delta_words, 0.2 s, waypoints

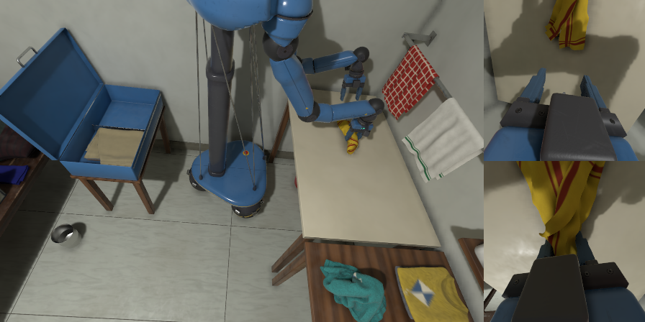R 674 903 831, 0 100 1, 100 0 -4, 41. L 669 801 1035, 16 96 -22, -98 17 4, 70. Base. Camera 1215, 8 81 58, 99 -10 0

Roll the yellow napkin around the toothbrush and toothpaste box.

R left 3 down 13 near 2 tipaway 0 close 6 L right 0 B501500500
